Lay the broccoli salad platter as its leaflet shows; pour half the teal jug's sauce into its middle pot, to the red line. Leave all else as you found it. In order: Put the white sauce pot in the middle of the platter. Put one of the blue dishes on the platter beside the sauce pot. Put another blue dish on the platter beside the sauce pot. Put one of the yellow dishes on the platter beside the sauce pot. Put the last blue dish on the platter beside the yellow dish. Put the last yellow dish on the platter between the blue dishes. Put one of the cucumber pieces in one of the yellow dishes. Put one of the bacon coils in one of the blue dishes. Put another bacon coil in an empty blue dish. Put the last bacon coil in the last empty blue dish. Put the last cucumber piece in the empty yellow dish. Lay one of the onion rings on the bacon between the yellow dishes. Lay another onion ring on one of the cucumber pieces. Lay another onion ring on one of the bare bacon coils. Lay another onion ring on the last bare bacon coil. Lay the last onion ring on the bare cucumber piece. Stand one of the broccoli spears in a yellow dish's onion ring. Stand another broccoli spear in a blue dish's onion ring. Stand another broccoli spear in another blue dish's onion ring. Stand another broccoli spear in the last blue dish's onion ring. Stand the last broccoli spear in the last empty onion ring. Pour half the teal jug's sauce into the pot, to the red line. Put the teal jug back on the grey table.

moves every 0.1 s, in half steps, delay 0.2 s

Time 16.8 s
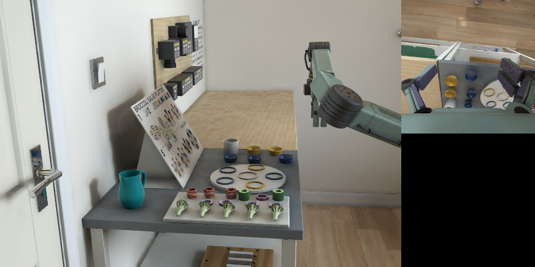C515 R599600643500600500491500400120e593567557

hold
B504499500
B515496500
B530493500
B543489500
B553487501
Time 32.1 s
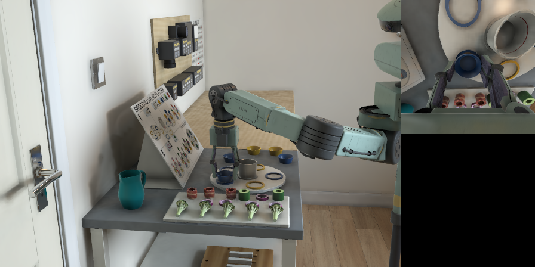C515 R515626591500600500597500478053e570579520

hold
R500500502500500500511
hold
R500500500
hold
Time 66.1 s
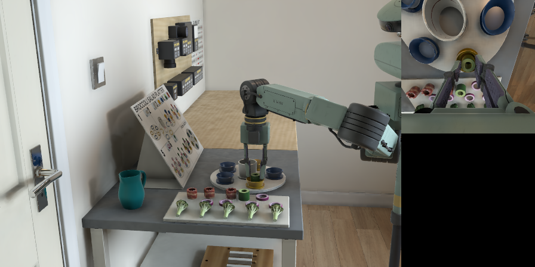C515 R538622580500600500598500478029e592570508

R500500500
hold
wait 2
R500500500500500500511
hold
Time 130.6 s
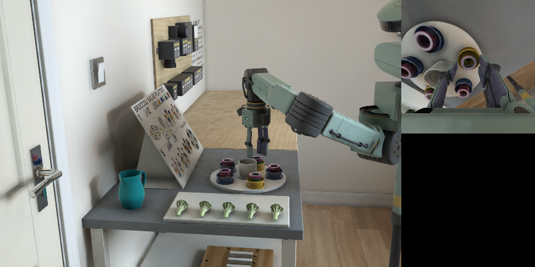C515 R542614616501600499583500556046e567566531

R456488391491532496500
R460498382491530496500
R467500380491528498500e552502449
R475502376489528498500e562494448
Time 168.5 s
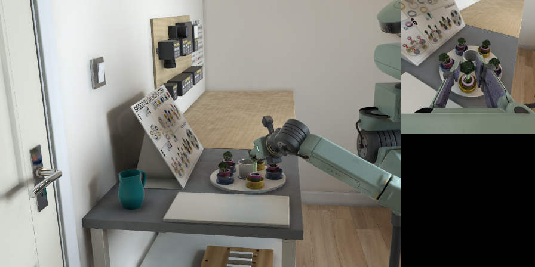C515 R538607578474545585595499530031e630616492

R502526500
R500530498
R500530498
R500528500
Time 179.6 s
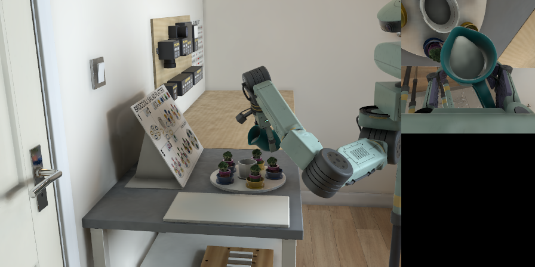C515 R552605610521587545479459589074e574599513

hold
hold
R500498500503500497500
R500496500505500495500
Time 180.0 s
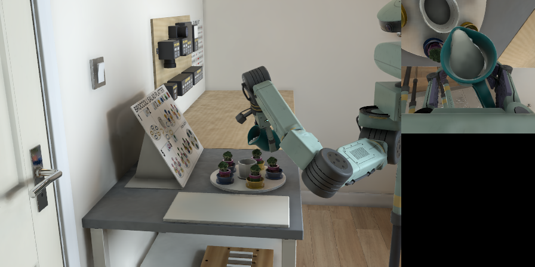C515 R552605610521587545480458589074e574599513

R498496500506500490500
R498496500505500488500
R498498499505500488500
R500498498506500490500
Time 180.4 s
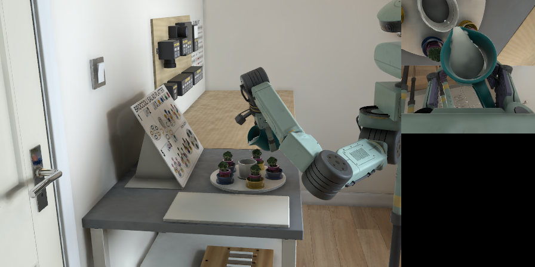C515 R552604610525584548477456587074e573601513

R500496498504500491500
R498496500504500491500
R498496500504500493500
R500496500504500493500
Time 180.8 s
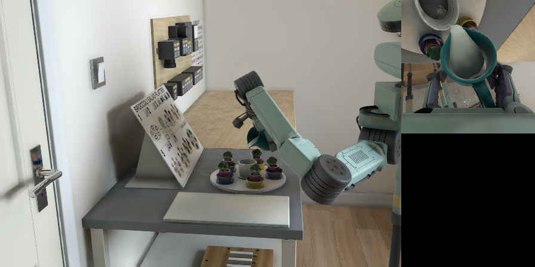C515 R552604610532580551474455586074e573604513

hold
hold
hold
hold
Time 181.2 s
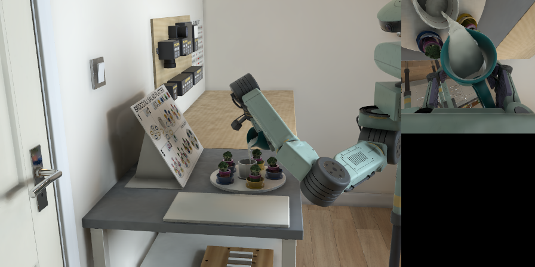C515 R552604610535577553472454584074e573605513

hold
R498498499501500498500
R498496499503500493500
R498496499504500491500
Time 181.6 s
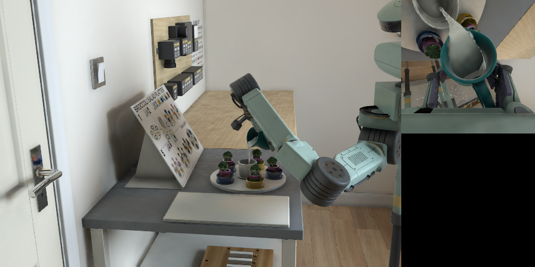C515 R552604610535577554472454584074e573605514

R500496498504500493500
R500496498503500495500
hold
hold
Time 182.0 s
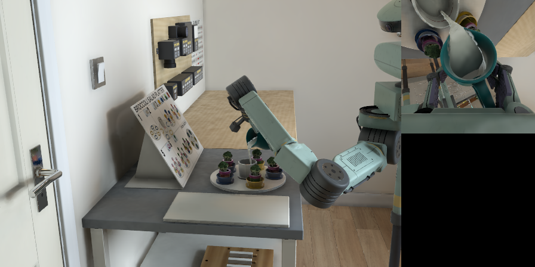C515 R551603609539573556469453583074e572607514

R500500500
hold
hold
R500498500501500498500
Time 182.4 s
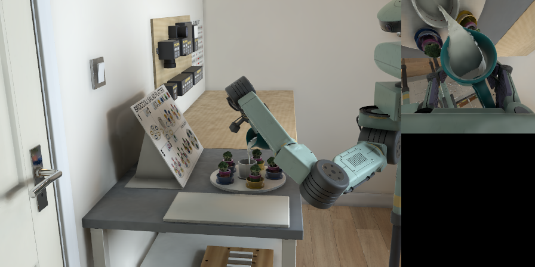C515 R551603609539573555469454583074e572607514

R500496500503500495500
R500496498504500493500
R500498498503500493500
hold
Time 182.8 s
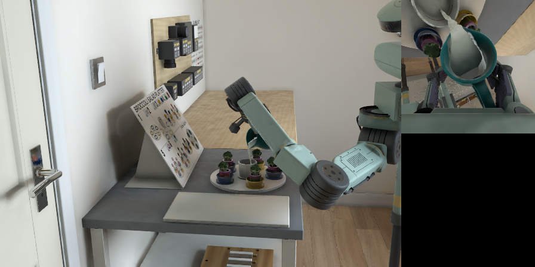C515 R551603609542571557468453582074e572608514

hold
hold
hold
hold
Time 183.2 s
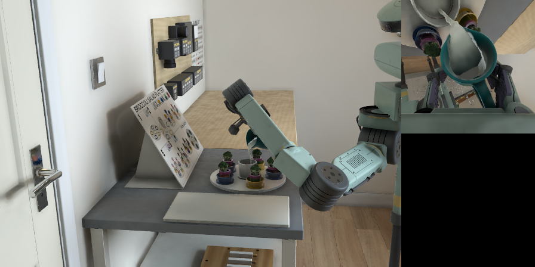C515 R551603609543570557467453582074e572608514

R498496500502500500500
hold
hold
hold
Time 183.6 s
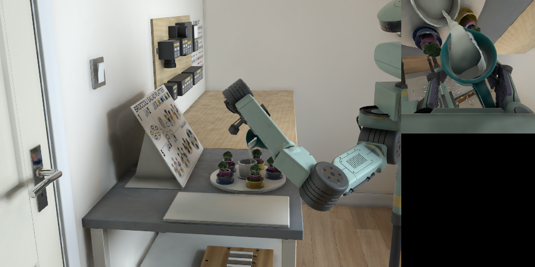C515 R551603609543570557467453582074e572608514

hold
hold
hold
hold
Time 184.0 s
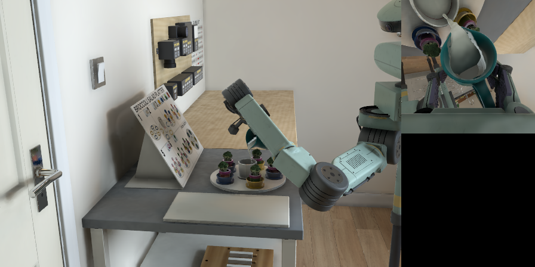C515 R551603609543570558467453582074e572608514

hold
R501498498
R502500500499500502500
R502502501494500510500
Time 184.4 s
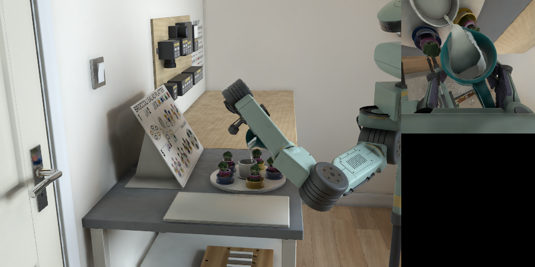C515 R551603609543570558467453582074e572608514

R504504501489500521500
R506504501485500532500
R505504503481500542500e503460497
R505502503478500544500
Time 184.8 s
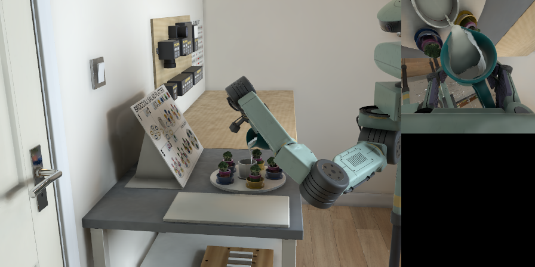C515 R552604609535577553472455585074e573603513

R507498503478500544500
R504496501482500535500
R502496501488500526500
hold
